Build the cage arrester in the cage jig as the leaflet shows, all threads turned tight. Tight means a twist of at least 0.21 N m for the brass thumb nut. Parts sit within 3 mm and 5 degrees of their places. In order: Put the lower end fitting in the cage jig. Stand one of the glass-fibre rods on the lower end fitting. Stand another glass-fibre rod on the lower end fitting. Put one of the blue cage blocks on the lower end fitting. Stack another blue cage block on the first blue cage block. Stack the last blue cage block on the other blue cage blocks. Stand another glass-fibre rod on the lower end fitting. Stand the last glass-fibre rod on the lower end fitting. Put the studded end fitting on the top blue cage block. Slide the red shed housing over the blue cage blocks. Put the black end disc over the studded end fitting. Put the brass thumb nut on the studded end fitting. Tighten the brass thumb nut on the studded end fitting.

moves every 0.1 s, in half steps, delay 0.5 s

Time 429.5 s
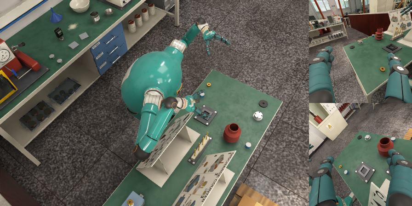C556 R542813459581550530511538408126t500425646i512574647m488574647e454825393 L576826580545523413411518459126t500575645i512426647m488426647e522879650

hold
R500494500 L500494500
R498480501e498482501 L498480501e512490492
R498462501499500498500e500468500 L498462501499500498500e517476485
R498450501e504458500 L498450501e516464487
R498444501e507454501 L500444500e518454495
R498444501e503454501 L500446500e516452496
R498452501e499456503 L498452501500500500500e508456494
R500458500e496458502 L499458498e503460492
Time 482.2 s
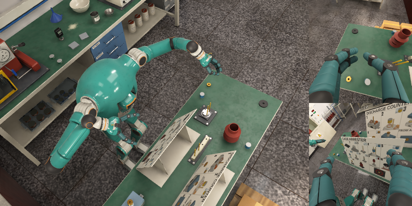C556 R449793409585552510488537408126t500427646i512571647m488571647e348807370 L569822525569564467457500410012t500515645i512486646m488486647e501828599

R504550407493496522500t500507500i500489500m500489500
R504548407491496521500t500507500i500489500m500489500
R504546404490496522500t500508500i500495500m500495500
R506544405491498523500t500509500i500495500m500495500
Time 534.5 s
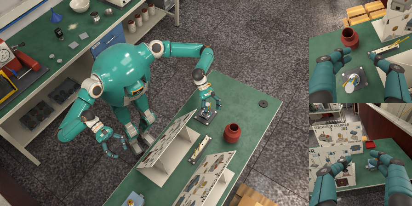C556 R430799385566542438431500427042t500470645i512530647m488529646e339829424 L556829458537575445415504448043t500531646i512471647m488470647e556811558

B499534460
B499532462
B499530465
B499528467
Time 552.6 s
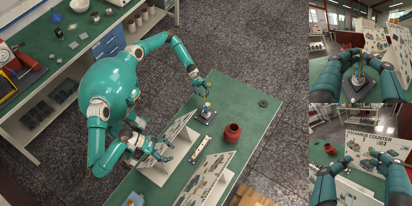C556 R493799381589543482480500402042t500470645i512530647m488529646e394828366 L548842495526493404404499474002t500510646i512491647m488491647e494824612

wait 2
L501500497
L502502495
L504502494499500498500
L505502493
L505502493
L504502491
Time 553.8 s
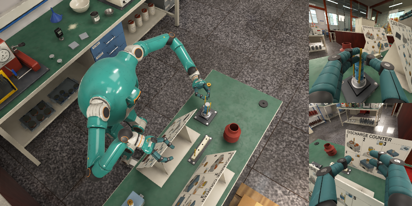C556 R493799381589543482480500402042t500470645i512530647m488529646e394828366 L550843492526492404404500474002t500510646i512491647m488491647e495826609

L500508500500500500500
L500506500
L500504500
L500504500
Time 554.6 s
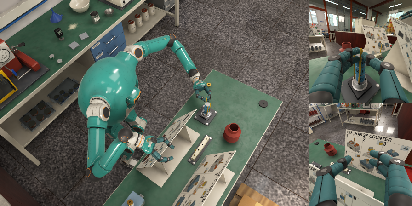C556 R493799381589542482480500402042t500470645i512530647m488529646e394828366 L551845490526492404404500474002t500510646i512491647m488491647e497829607

L500504500
L500506500
L499508498503500501500
L501508497504500500500
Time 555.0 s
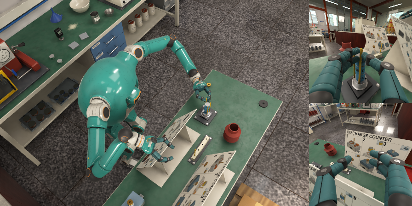C556 R493799381589542482480500402042t500470645i512530647m488529646e394828366 L551846490526492404404500474002t500510646i512491647m488491647e497829607

L501506497504500500500
L501506497
L501506497503500501500
L499508498
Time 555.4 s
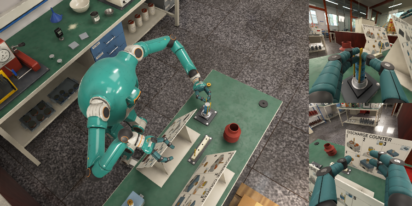C556 R493799381589542482480500402042t500470645i512530647m488529646e394828366 L551847489526492404404500474002t500510645i512491647m488491647e496830606

L499506498
hold
hold
Lt500496499i500504499
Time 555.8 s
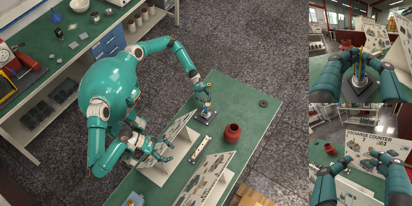C556 R493799381589542482480500402042t500470645i512530647m488529646e394828366 L551848489526494404404500474002t500510645i512491647m488491647e497829606

Lt500499500i500501500m500501500
Lt500501500i500499500m500499500
Lt500502500i500498500m500498500
Lt500503500i500496500m500496500
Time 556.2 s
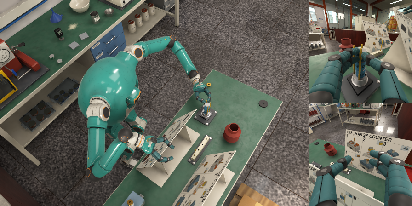C556 R493799381589543482480500402042t500470645i512530647m488529646e394828366 L551850489526495404404500474002t500510645i512491647m488491647e497830606

Lt500503500i500496500m500496500
Li500496500
hold
Li500499499
hold
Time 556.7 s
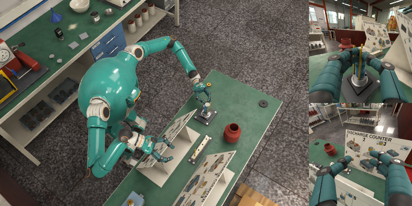C556 R493799381589542482480500402042t500470645i512530647m488529646e394828366 L551850488526495404404500474005t500512646i512490648m488490647e497830606

hold
hold
L493502526
L488502551
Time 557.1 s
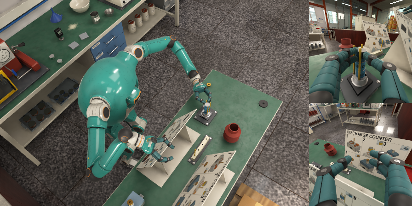C556 R493799381589542482480500402042t500470645i512530647m488529646e394828366 L551850488526495404404500474011t500514646i512486648m488486647e497830606

L493496573
L503486584
L516480584
L525478579
L527478570
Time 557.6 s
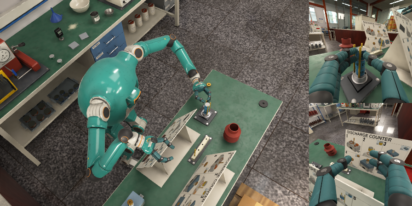C556 R493799381589543482480500402042t500470645i512530647m488529646e394828366 L550850492526495404404500473012t500515646i512486647m488486647e496829607

L523480558
L518486545501500502500
L512490532
L507494519500500500500
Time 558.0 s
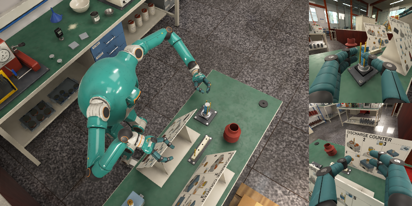C556 R493799381589542482480500402042t500470645i512530647m488529646e394828366 L551847508527495404404500473012t500515646i512486647m488486647e491819616

hold
hold
hold
hold
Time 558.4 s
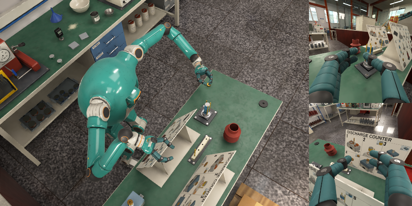C556 R493799381589542482480500402042t500470645i512530647m488529646e394828366 L556843521526496404404500474012t500515646i512486647m488486647e489811619

L502498499497498504500
L506494499496496509500
L511490499493494517500
L513488500488492524500e496508502
L517484503482490531500e492510506
L520484503479486538500e490510507
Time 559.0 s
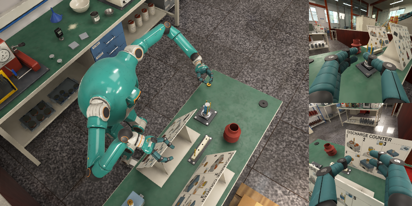C556 R493799381589543482480500402042t500470645i512530647m488529646e394828366 L557842523526496404404500474012t500515646i512486647m488486647e488810619

L524482503476486546500e488510508
L527478509472484550500e487508509
L526482511467484558500e487514509
L525480514463484564500e485514510
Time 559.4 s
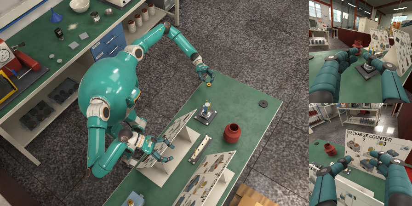C556 R493799381589542482480500402042t500470645i512530647m488529646e394828366 L559840523531493405405487470012t500515646i512486647m488486647e488811619

L525482519458486571500e483514511
L523484522452486574500e480514513
L518488522449486580500e476514515
L513490525444488583500e474514515
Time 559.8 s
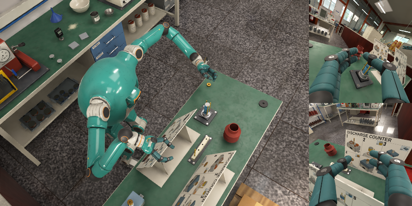C556 R493799381589542482480500402042t500470645i512530647m488529646e394828366 L564836524543489411419451467012t500515646i512486647m488486647e486813621

L507492526438490586500e472514516
L500494527436492589500e472516515
L497500529433492593500e470510516
L494514532429490595500e472506515
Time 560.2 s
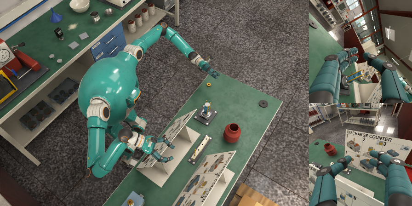C556 R493799381589542482480500402042t500470645i512530647m488529646e395828366 L569832528558489419460410484012t500515646i512486647m488486647e482816623

L491526536428488596500e473504514
L488530538424486597500e470502516
L485528537421484596500e472496515
L480524531420484595500
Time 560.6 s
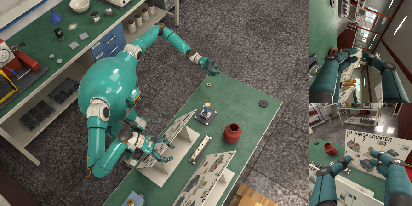C556 R493799381589542482480500402042t500470645i512530647m488529646e395828366 L571831534568496427523406527012t500515646i512486647m488486647e476818627

L475520526420484595500
L473514523421484592500
L472508519422484589500e472494512
L470500516421484588500
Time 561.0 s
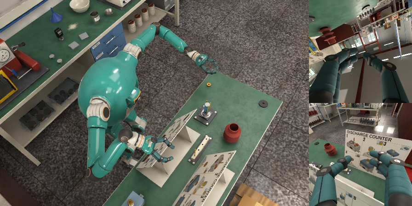C556 R493799381589543482480500402042t500470645i512530647m488529646e395829366 L569836542572508431568470567012t500515646i512486647m488486647e470819630

L468496512422484585500
L467490510427486580500
L469482509427488578500
L473478509432490573500
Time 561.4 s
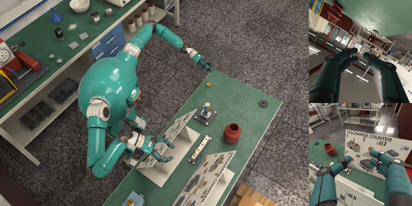C556 R493799381589542482480500402042t500470645i512530647m488529646e395828366 L563840548569518430550558564012t500515646i512486647m488486647e464817633

L475476508436490569500e480492506
L477472507439490565500
L479470506442492561500
L482470505445494555500
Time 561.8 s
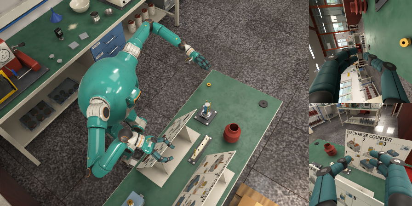C556 R493799381589542482480500402042t500470645i512530647m488529646e394828366 L556839550564520425492598519012t500515646i512486647m488486647e458815636

L485470506450496548500
L488470506457498542500
L489472505462498540500
L491476505467498533500
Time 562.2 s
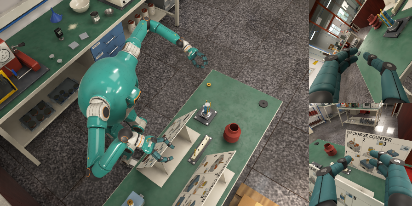C556 R493799381589542482480500402042t500470645i512530647m488529646e394828367 L550833552559515421443577472012t500515646i512486647m488486647e453812637

L494480505473498525500
L494484505479500520500
L496488505485500514500
L499494503491500509500
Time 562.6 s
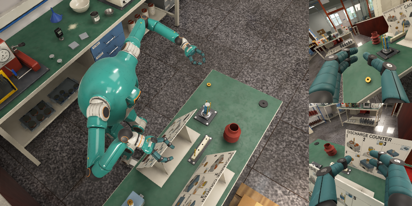C556 R493799381589543482480500402042t500470645i512530647m488529646e394828367 L547826554556507418421535449012t500515646i512486647m488486647e449809638

L500498500496500505500
hold
hold
hold
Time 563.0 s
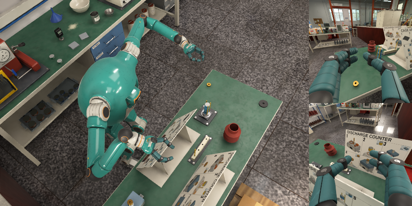C556 R493799381589542482480500402042t500470645i512530647m488529646e394828367 L545822555556501417417506445012t500515646i512486647m488486647e448807639

B500501498
B500504492
B499507483
B499510474
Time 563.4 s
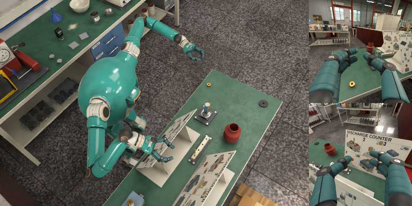C556 R493799381589543482480500402042t500470645i512530647m488529646e394828367 L545821555555500417417500445012t500515646i512486647m488486647e447807639

B499513466
B499516459
B498519452
B498522445
B498524439
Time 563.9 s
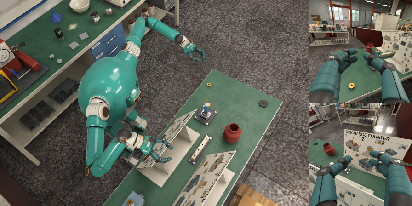C556 R490799380588543479477500403042t500470645i512530647m488529646e391828368 L546821553553500415415500447012t500515646i512486647m488486647e451807639

B499526434
L500500500 B499528429
B498529425
B498531421
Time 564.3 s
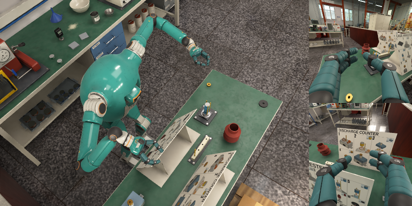C556 R478799377586542471468500405042t500470645i512530647m488529646e377828377 L552821543545500411411500455012t500515646i512486647m488486647e469807638

B498532420
B499532418
B499532417
B499533417
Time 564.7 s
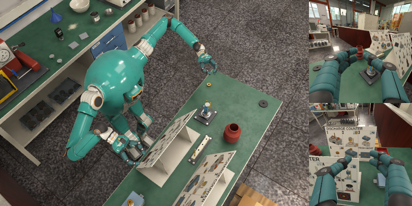C556 R453799375577542453448500414042t500470645i512530647m488529646e355828395 L560821521524500403403500476012t500515646i512486647m488486647e497807633

B498532419
B498530423
B498530424
B499528428
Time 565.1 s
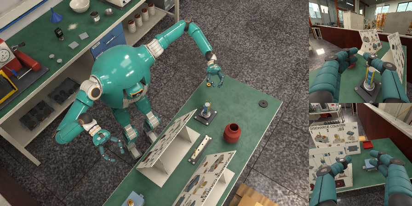C556 R424799380564542436429500430042t500470645i512530647m488529646e335829422 L564821496500500400400500500012t500515646i512486647m488486647e530807619

B499526433
B499524438
B498522444
B498520450
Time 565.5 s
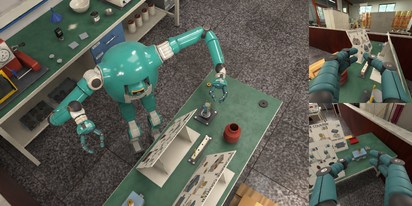C556 R398799391546542422414500449042t500470645i512530647m488529646e321829454 L561821469475500403403500525012t500515646i512486647m488486647e558807597

B498517458
B499514465
B499510473
B499507481
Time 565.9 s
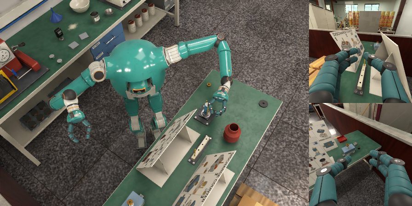C556 R378799405529542414405500468042t500470645i512530647m488529646e316829482 L554821447456500410410500544012t500515646i512486647m488486647e578807574

B500504490
hold
hold
hold
